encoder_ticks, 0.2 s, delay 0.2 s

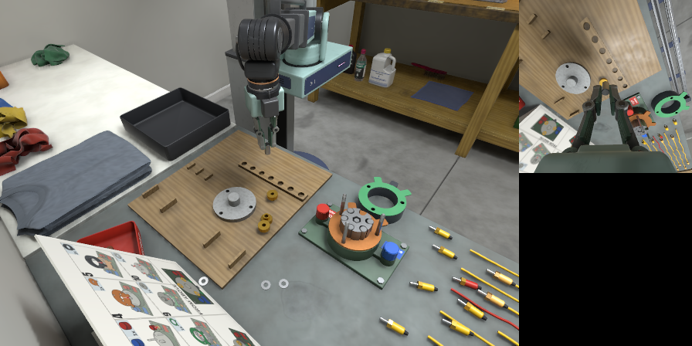R joints 61 105 106 106 0 -105 -31, 368 -566 159, 0 0 -100, 50 87 0, 13. Torso joints 546. Camera 762 -977 581, -53 51 -68, 73 68 -6
2738,3239,106,106,2048,855,1698,13,546

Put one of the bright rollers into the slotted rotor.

2636,3242,139,139,2050,851,1801,8,546
